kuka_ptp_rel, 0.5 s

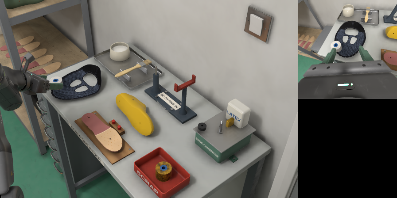R joints -35 43 105 -108 38 -38, 604 245 96, 81 -15 -57, -18 -98 0, 74. Torso joints 444. Base. Camera -232 -529 953, 69 31 -66, 41 -91 -1

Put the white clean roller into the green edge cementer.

PTP_REL {A1 -0.24, A2 7.12, A3 -7.40, A4 -4.26, A5 -1.47, A6 1.04}
